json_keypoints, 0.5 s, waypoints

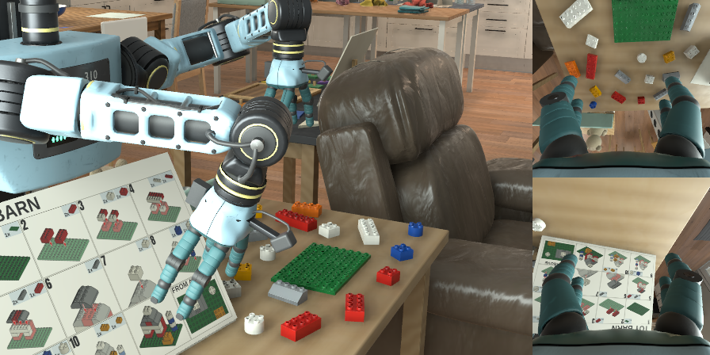R 533 -233 200, -39 -4 -92, 11 -99 0, 112, tips 19 -66 131, 19 66 131, -19 66 131, -19 -66 131. L 348 352 253, -1 0 -100, 0 -100 0, 112, tips 19 66 131, 19 -66 131, -19 -66 131, -19 66 131. Base. Camera 1052 -988 626, -46 83 -30, 87 49 1
{"right": {"points": [580.0, -228.4, 310.3, 526.0, -167.7, 200.2, 539.9, -298.7, 199.9], "thumb": [18.6, -65.9, 131.2], "index": [18.6, 65.7, 131.2], "middle": [-18.6, 65.8, 131.2], "ring": [-18.6, -65.7, 131.2]}, "left": {"points": [349.1, 352.3, 373.1, 348.5, 286.1, 253.3, 348.5, 417.8, 252.9], "thumb": [18.6, 66.0, 131.1], "index": [18.6, -66.1, 131.0], "middle": [-18.6, -66.1, 131.0], "ring": [-18.6, 66.0, 131.1]}, "base": [0.0, 0.0, 0.000]}

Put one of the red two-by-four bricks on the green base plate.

{"right": {"points": [575.8, -230.8, 312.4, 522.1, -169.7, 202.3, 535.9, -300.7, 201.7], "middle": [-18.6, 65.7, 131.2]}, "left": {"points": [344.0, 350.5, 374.9, 343.8, 284.6, 255.0, 343.8, 416.3, 254.8]}, "base": [18.1, 10.0, -0.039]}
